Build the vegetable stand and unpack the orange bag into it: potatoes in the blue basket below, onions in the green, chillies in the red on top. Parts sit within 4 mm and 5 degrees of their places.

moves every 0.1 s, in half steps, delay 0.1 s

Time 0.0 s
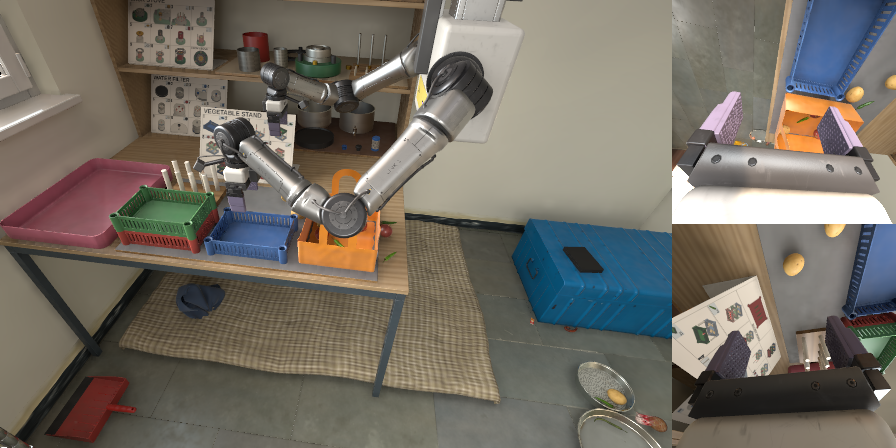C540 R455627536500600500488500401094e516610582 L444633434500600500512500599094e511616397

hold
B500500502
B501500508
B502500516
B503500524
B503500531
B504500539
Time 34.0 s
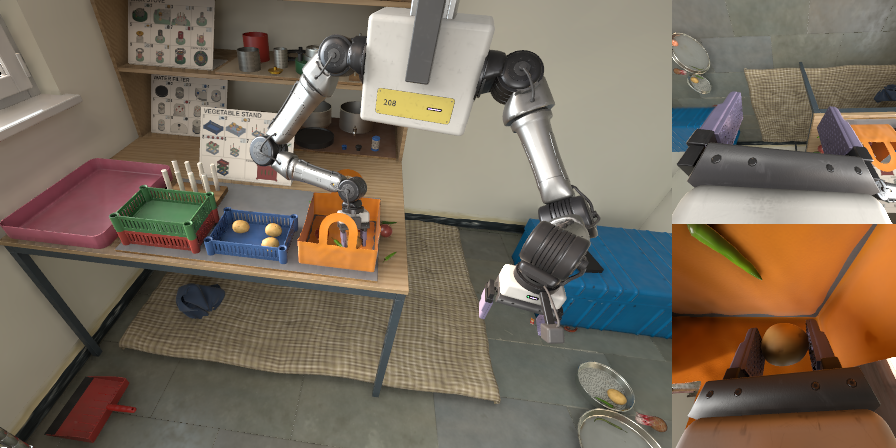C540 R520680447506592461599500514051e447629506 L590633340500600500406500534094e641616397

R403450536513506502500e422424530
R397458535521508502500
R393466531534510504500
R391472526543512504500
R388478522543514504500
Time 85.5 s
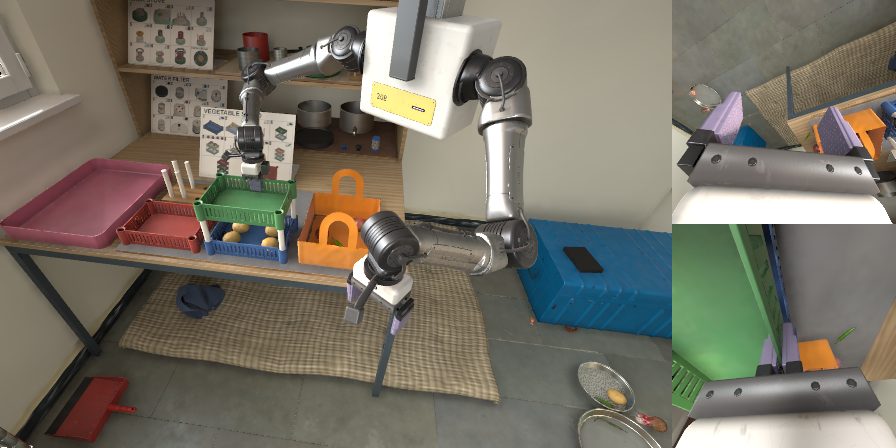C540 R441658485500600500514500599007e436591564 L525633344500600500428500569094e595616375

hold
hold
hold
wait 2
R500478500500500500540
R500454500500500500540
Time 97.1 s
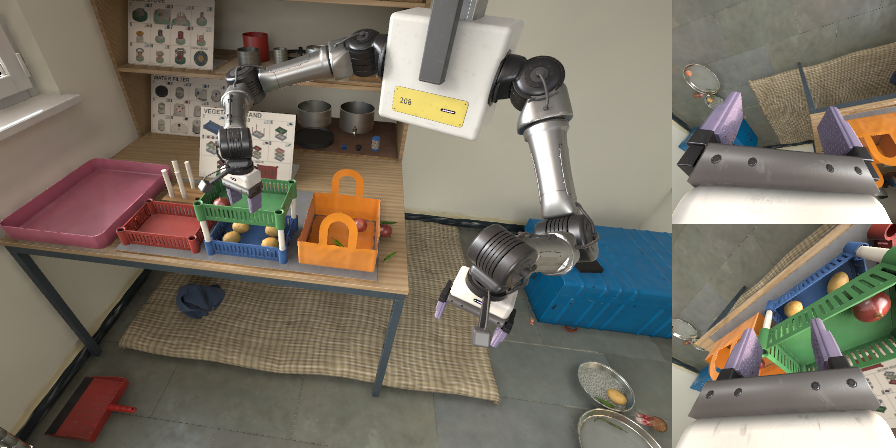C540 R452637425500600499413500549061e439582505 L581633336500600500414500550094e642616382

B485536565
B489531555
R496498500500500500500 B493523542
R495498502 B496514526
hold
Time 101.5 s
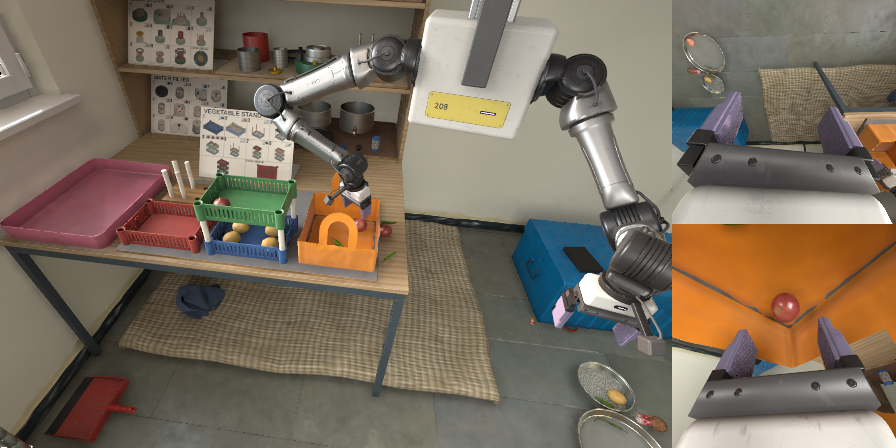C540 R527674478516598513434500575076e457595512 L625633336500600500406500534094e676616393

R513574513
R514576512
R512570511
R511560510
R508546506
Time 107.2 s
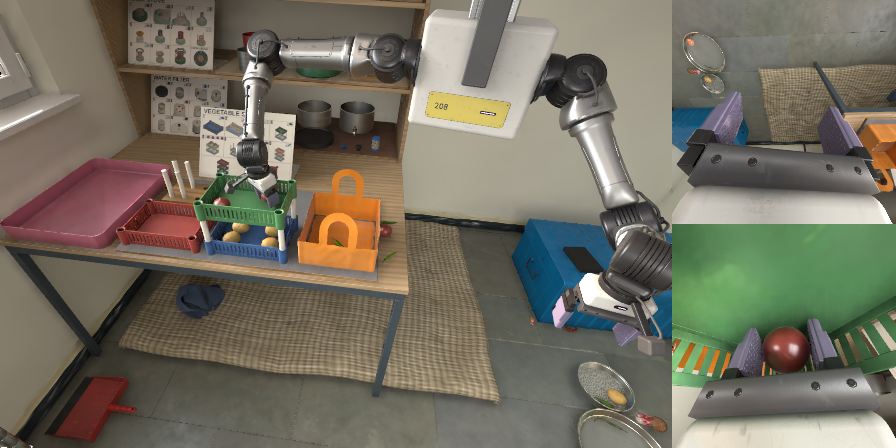C540 R453659471516598513434500575061e452562527 L625633336500600500406500534094e676616393

hold
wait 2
R497482496
R494462495
R490444493499500502500
R488438492495500506500
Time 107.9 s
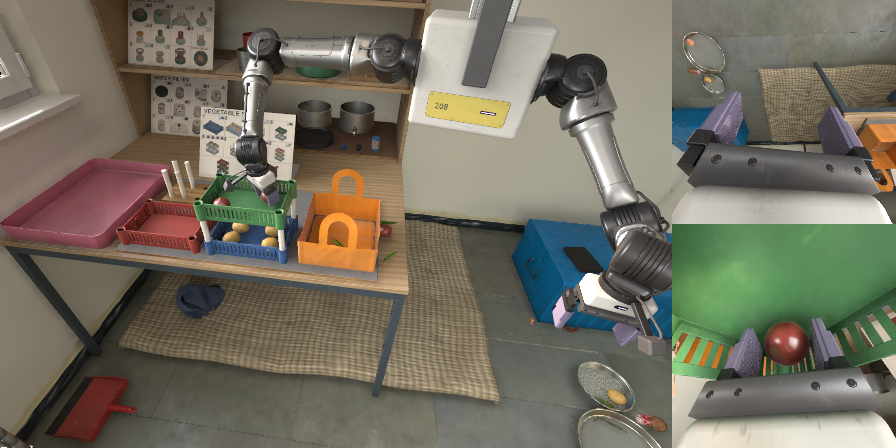C540 R452654470515598513434500575061e452559529 L625633336500600500406500534094e676616393

R489450490484500519500e510464534
R494468495477500529500e513468540
R499484497481500520500e511478523
R501494498492500507500
R498500499
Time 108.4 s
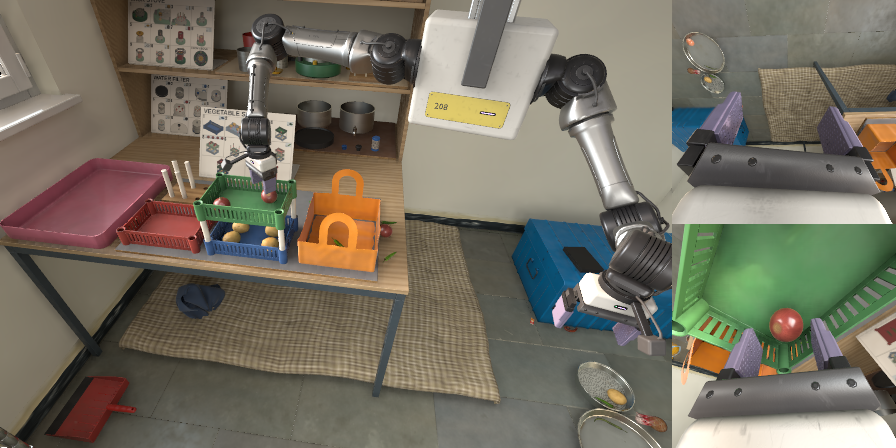C540 R450645469500600500434500575061e455552535 L625633336500600500406500534094e676616393

hold
hold
R500490500e500490500 L500490500e500490500
R500474500e500474500 L500472500e500474500
R500458500e501460503 L500456500e500460500
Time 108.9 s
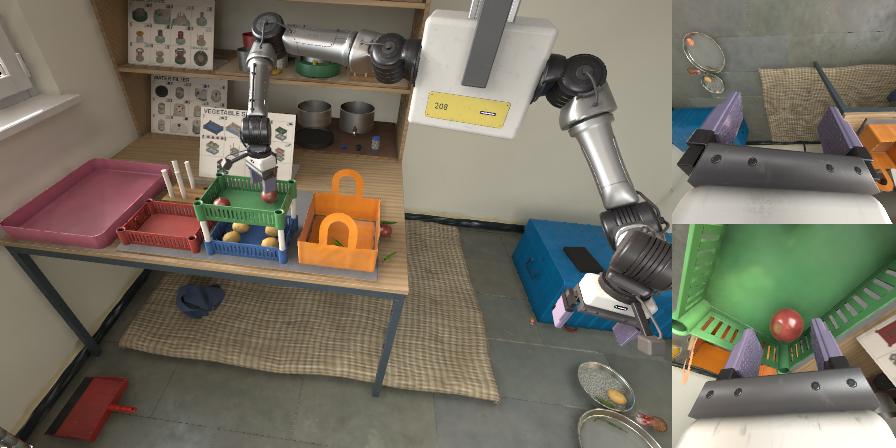C540 R450643469500600500434500575061e455549536 L625631336500600500406500534094e676613392

R500452500e501454503 L500452500e499454497
R500452500e502454501 L500454500e499454497
R500462500e499460497 L500462500e500458500
R500478500e499474497 L500478500e499472502
hold
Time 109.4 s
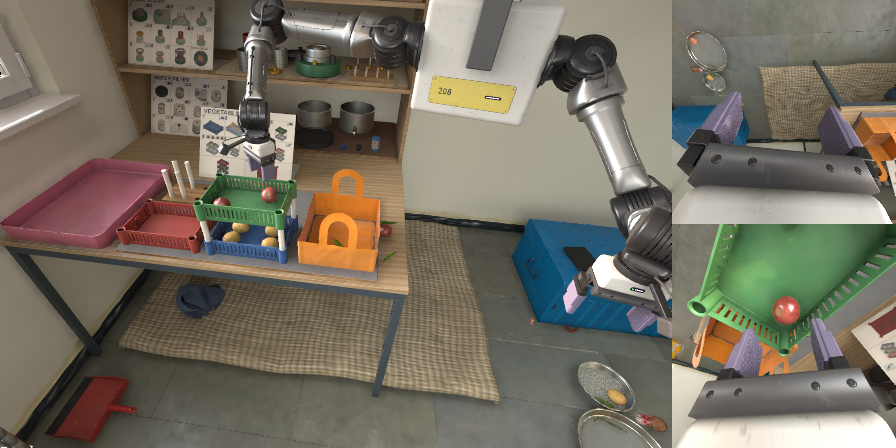C540 R450632468500600500434500575061e455539536 L625620336500600500406500534094e676603392

hold
hold
hold
R504500502500502500515
R515504514500516500500
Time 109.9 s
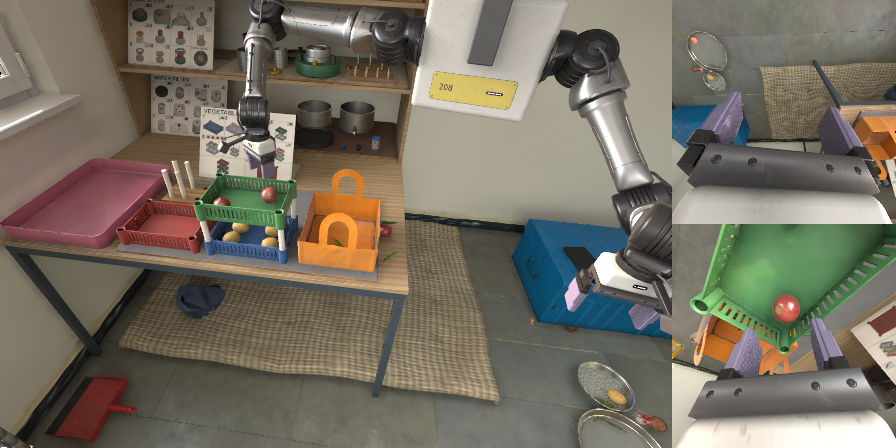C540 R450632469500600500435500576061e455539536 L625620336500600500406500534094e676603393

R530510529501532498500
R548516542501546498500
R560520550501558498500
R563522557500564500500
R564524559499566502500
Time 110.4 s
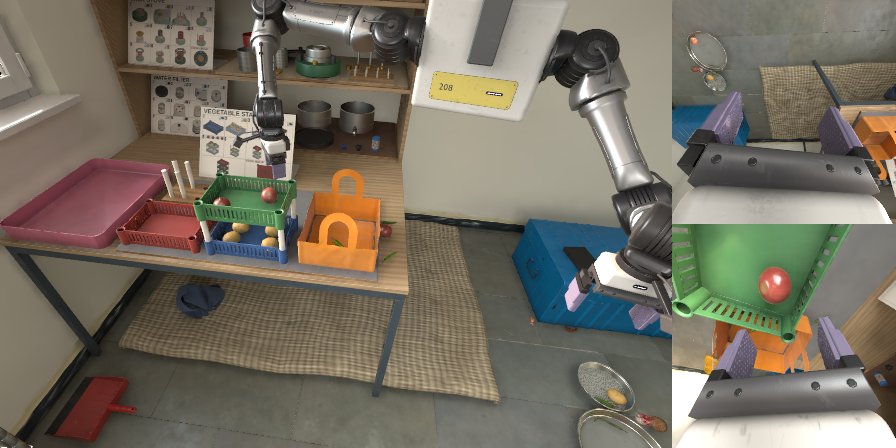C540 R464636481501600500478500597076e457535539 L625620336500600500406500534094e676603393

R565524557499566502500
R566526556499566502500
R564528555500566500500
R562530554500568500500
R563534552501568498500
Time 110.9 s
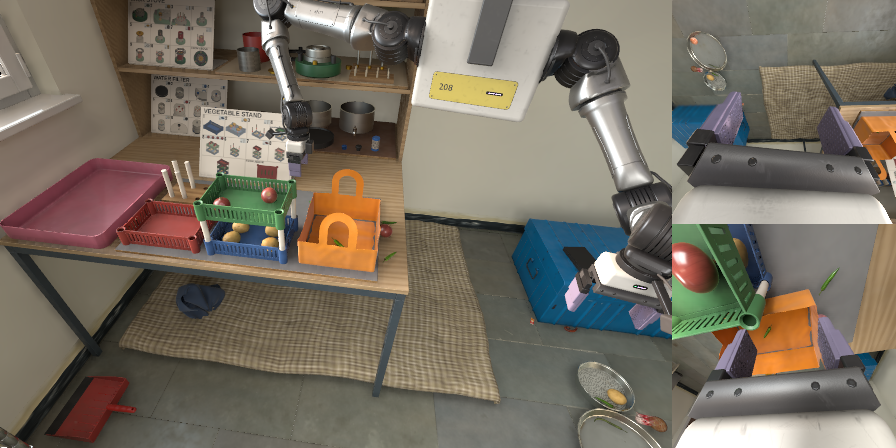C540 R479643494499600499531501595076e458534542 L625620336500600500406500534094e676603393

R563540548501566498500
R562544545500566500500
R561546544500566500500
R562548540499566497500
R560548537496566496500
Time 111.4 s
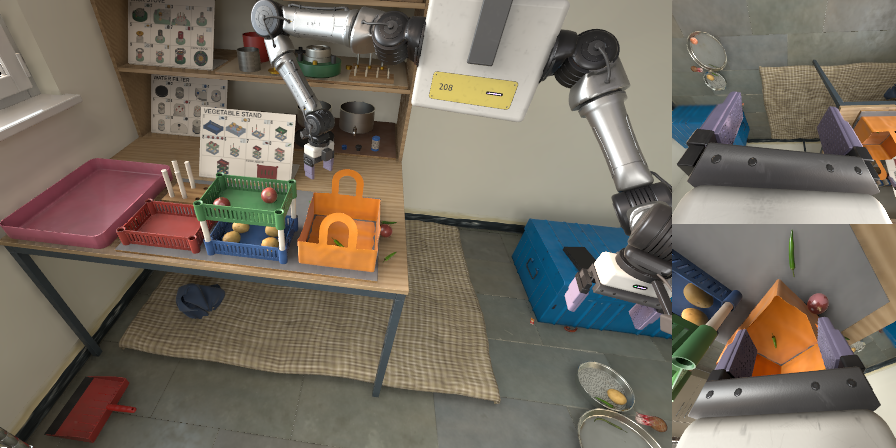C540 R496655506500600499579500562076e455544537 L625620336500600500406500534094e676603393

R558550531489566495500
R556550526483564494500
R554552521479560494500
R552550517479558494500
R546544512482548495500
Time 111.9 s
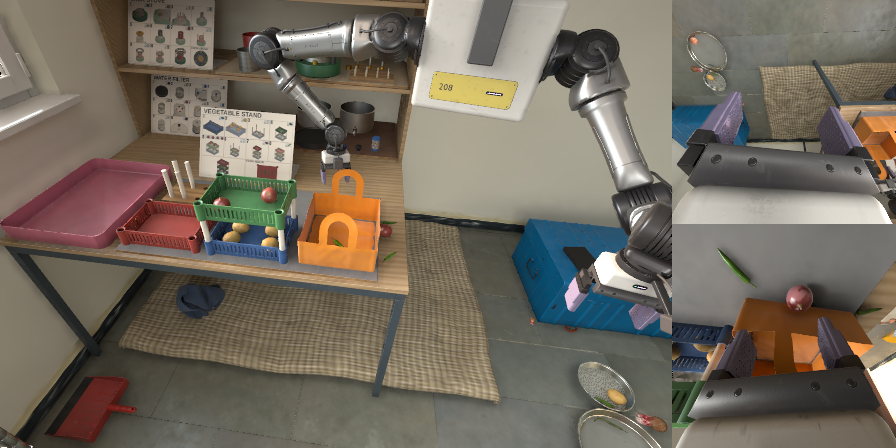C540 R512669513501598482600500506076e454563528 L625620336500600500406500534094e676603393

R534534508489538499500
R518520505496522500500
hold
hold
hold
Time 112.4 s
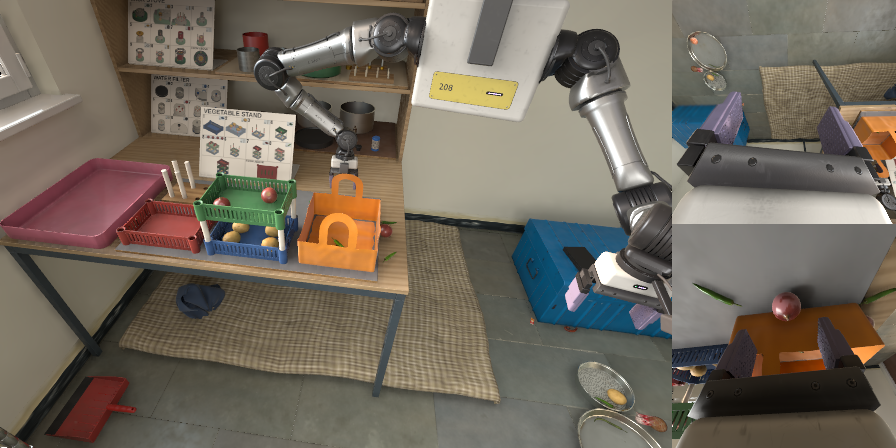C540 R515673514498598479600500493076e456572525 L625620336500600500406500534094e676603393

hold
hold
hold
R501504498
R503520495
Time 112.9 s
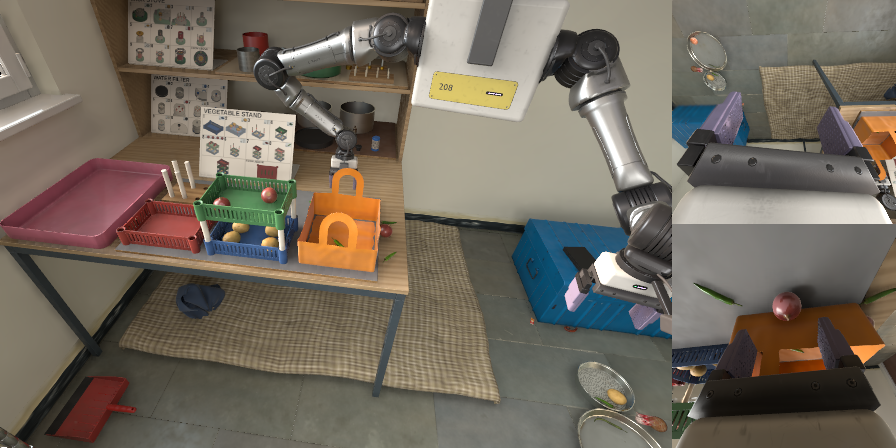C540 R515673514498598479600500493076e456572525 L625620336500600500406500534094e676603393

R504540488
R504564484
R502578483
R499578484
R499566484
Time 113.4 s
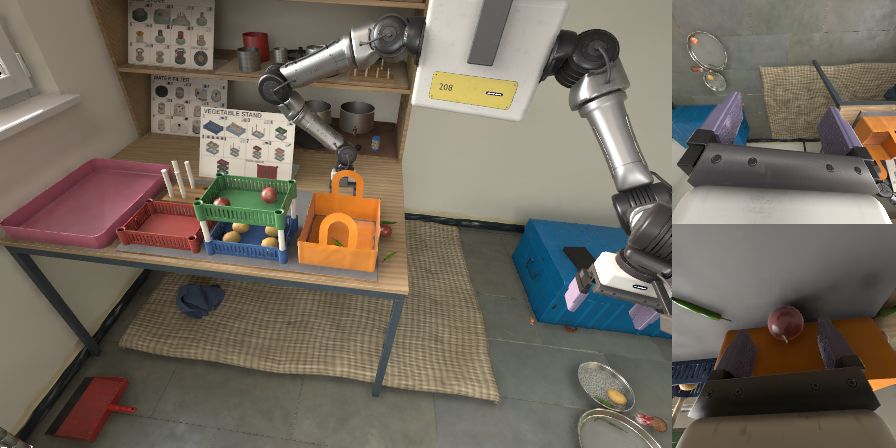C540 R515689510498598479600500493076e460585519 L625620336500600500406500534094e676603393

R499550488
R499536493
R499518497
hold
R500500500
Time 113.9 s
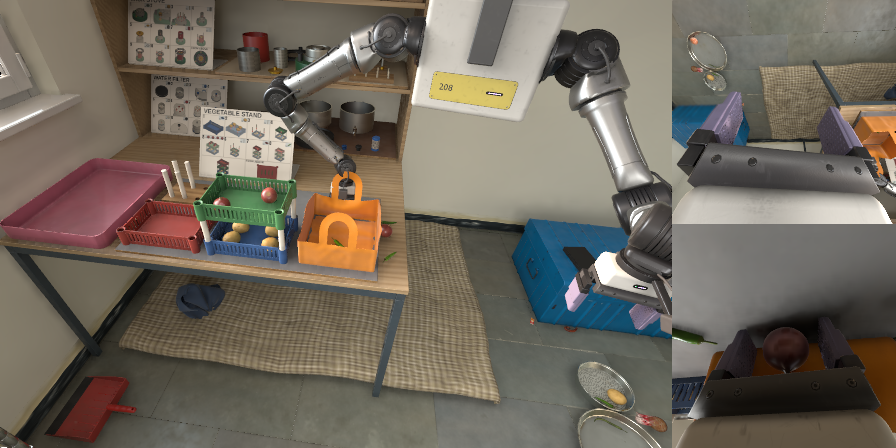C540 R515697508498598479600500493076e462590517 L625620336500600500406500534094e676603393

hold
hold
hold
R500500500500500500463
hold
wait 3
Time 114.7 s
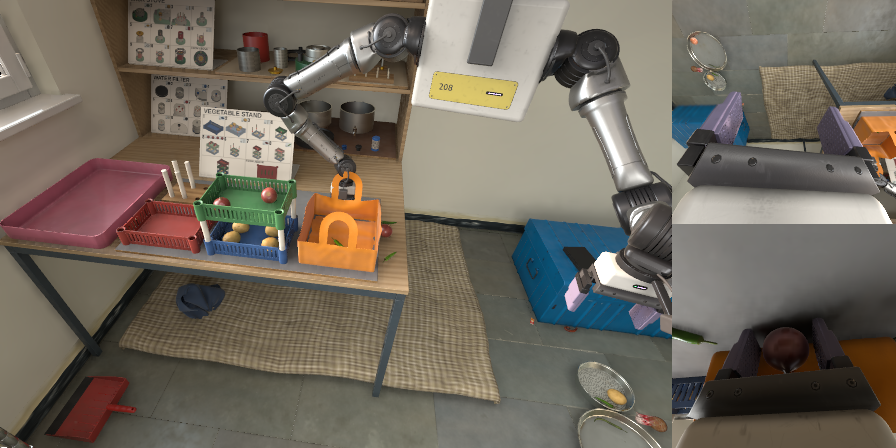C540 R515697508498598479600500493056e462591517 L625620336500600500406500534094e676603393

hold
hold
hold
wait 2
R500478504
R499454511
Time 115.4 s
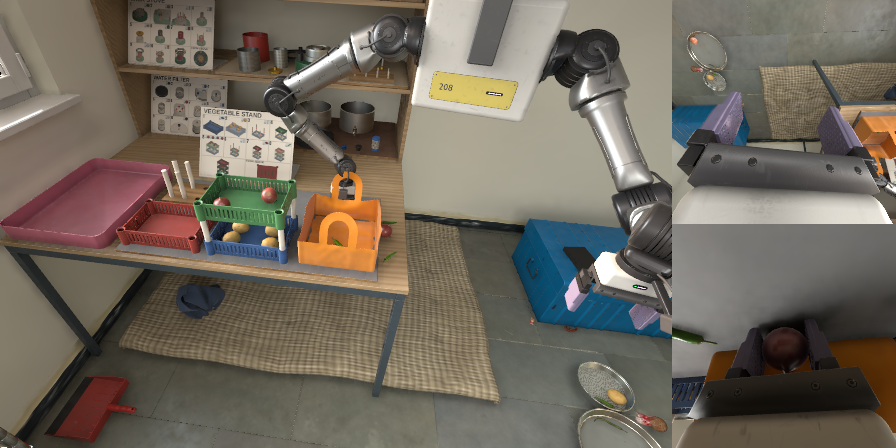C540 R515696508498598479600500493049e462590518 L625620336500600500406500534094e676603393

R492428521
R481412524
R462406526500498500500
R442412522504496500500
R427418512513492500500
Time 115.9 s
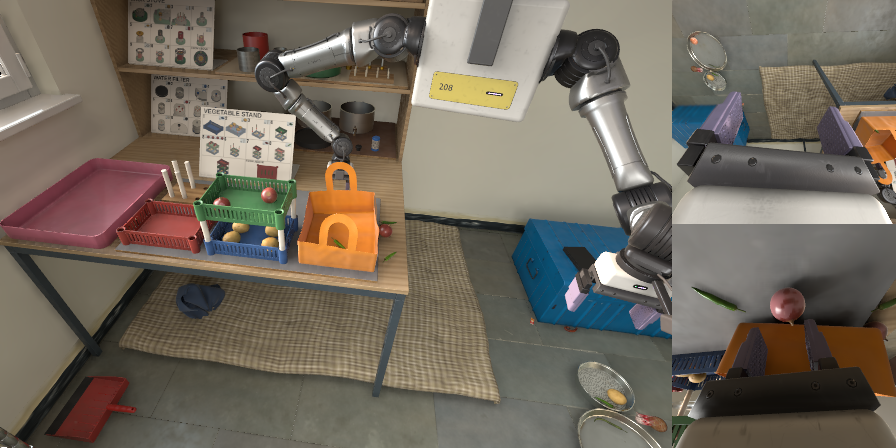C540 R508674514498598481600500494040e455567528 L625620336500600500406500534094e676603393

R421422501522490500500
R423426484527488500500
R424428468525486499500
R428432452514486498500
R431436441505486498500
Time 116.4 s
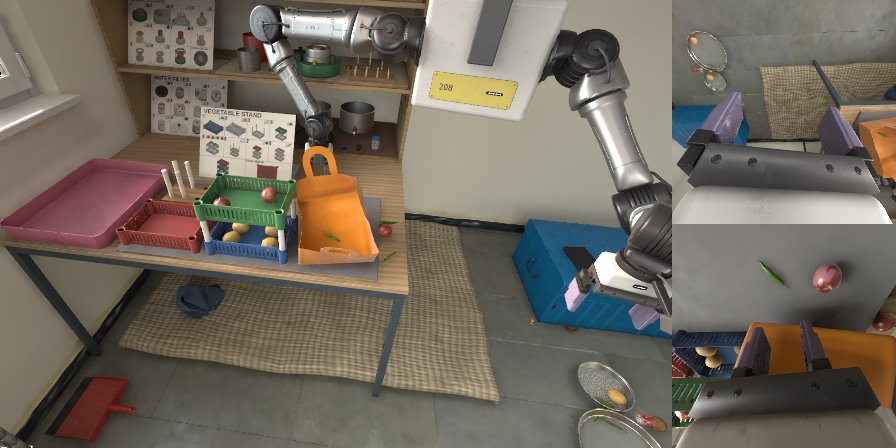C540 R488655509500600499600500505039e456539538 L625620336500600500406500534094e676603393

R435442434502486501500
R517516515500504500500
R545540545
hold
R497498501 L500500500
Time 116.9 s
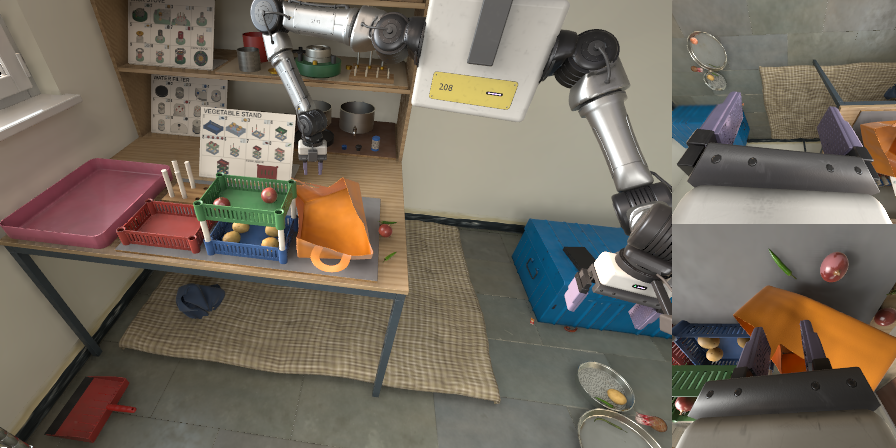C540 R487653508500600500600500506039e456538538 L626620336500600500406500534094e676603393

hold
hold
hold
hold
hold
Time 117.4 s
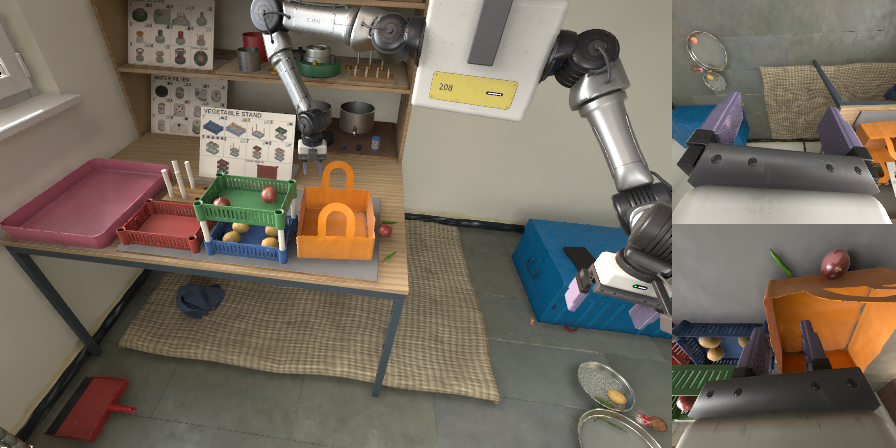C540 R487653508500600500600500506039e456538538 L625620336500600500406500534094e676603393

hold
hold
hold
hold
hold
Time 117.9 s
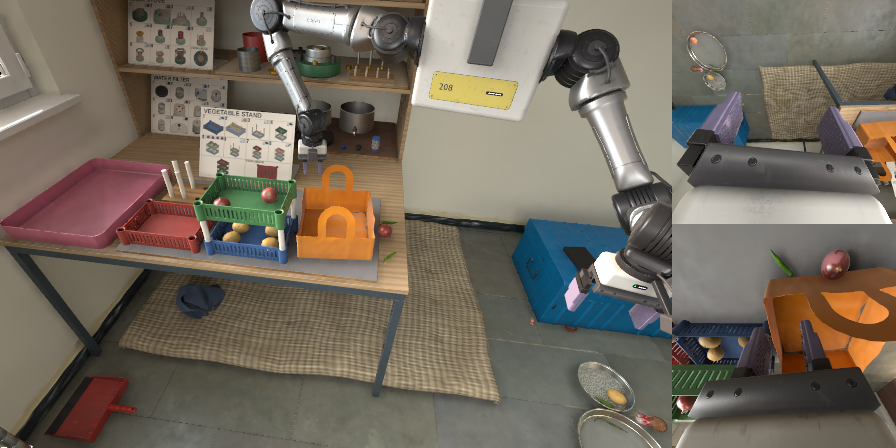C540 R487653508500600500600500506039e456538538 L625620336500600500406500534094e676603393

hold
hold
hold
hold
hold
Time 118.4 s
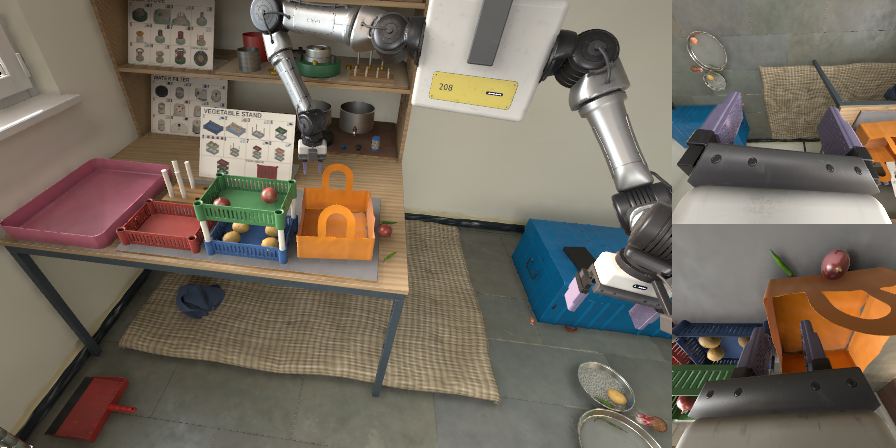C540 R487653508500600500600500506039e456538538 L625620336500600500406500534094e676603393

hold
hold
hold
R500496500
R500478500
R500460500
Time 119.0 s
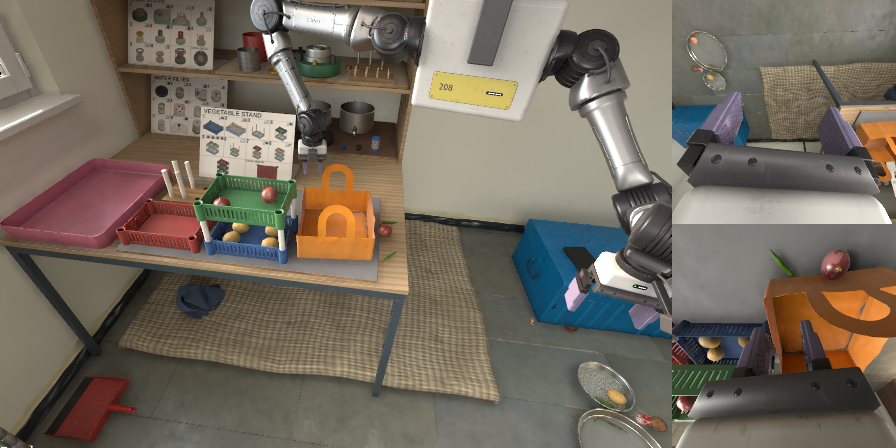C540 R487653508500600500600500506039e456536539 L625620336500600500406500534094e676603393

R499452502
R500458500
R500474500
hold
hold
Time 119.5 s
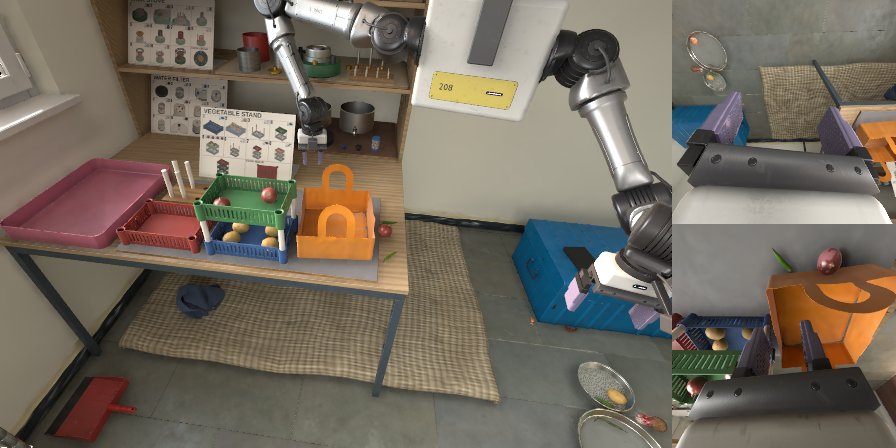C540 R487643508500600500600500506039e459528542 L625620336500600500406500534094e676603393

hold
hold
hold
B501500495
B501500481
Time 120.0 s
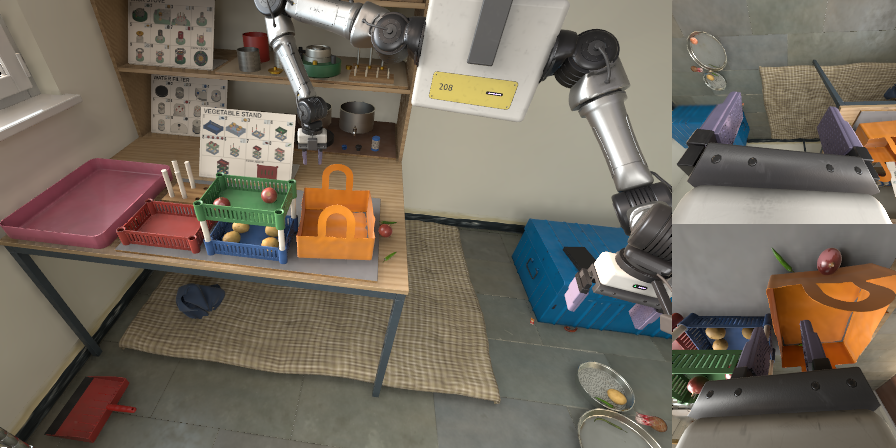C540 R487643508500600500600500506039e459528542 L625620336500600500406500534094e676603392

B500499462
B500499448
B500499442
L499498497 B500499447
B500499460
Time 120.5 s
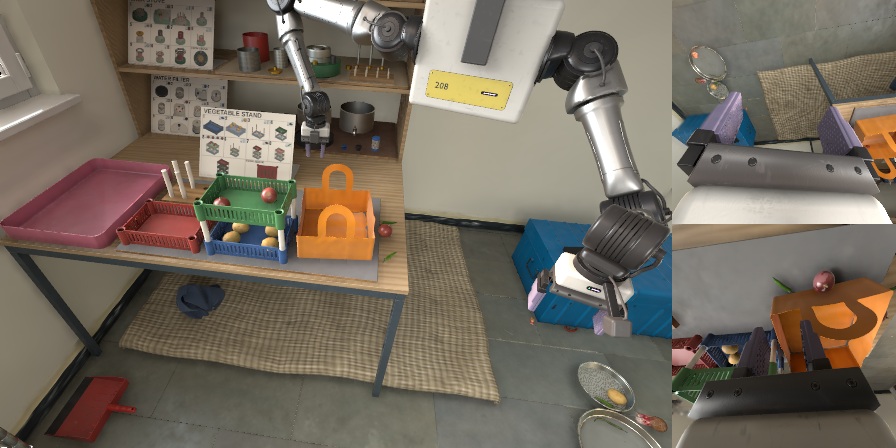C540 R490643525500600500600500490039e469528566 L600620334500600500412500548094e657603381

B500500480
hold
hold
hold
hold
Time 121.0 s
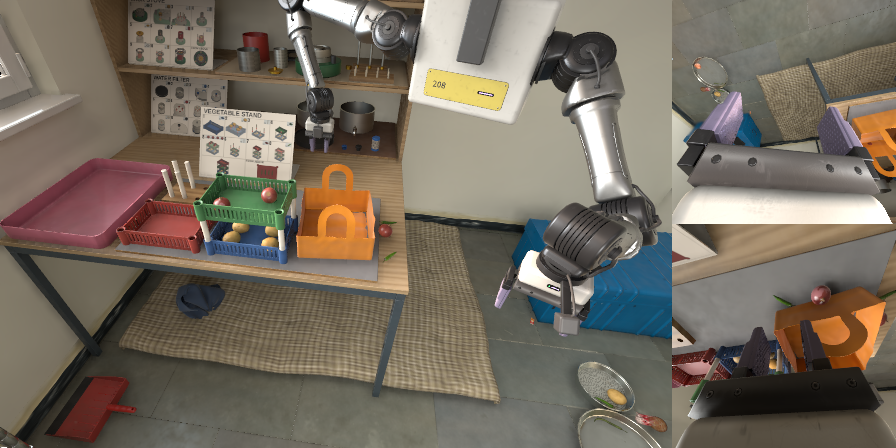C540 R492643531500600500599500485039e472528570 L592620334500600500415500553094e653603379

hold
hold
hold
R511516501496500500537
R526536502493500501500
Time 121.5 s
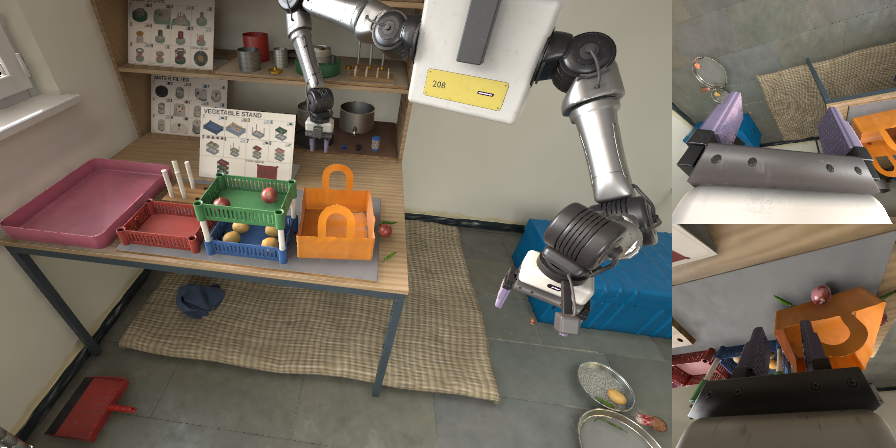C540 R493644531500600499599500485039e472529570 L591620334500600500415500553094e653603379

R543558504497500501500
R553574506504500500500
R558582505
R558582505500500500500
R544562502483500503500
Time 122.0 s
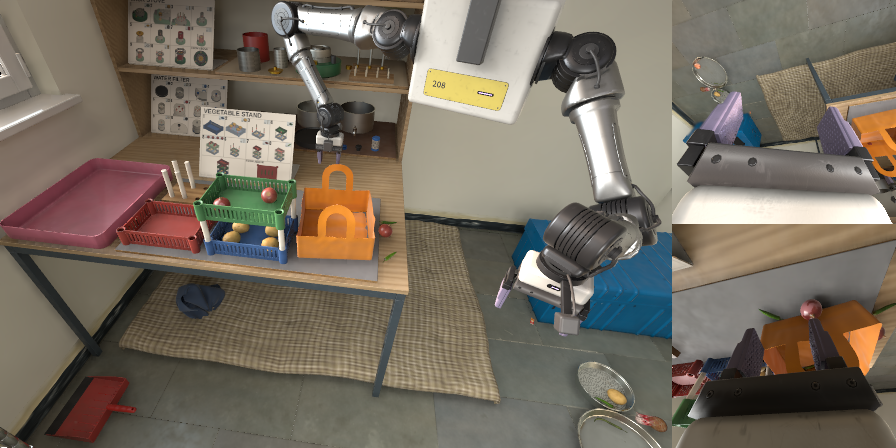C540 R505661532500600499599500485066e465552562 L591620334500600500415500553094e653603379

R526538497463500506500
R518524496454500506500
R517520493452500507500
R516520490449500508500
R518522491452500507500
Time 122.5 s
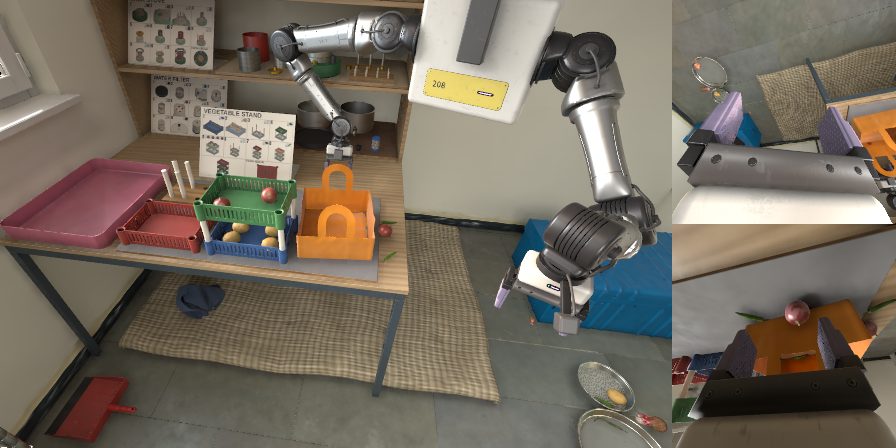C540 R511671531494594466599501485076e466564560 L591620334500600500415500553094e653603379

R522526496460500504500
R518520496474500503500
R508508497488500501500
R501500498
hold
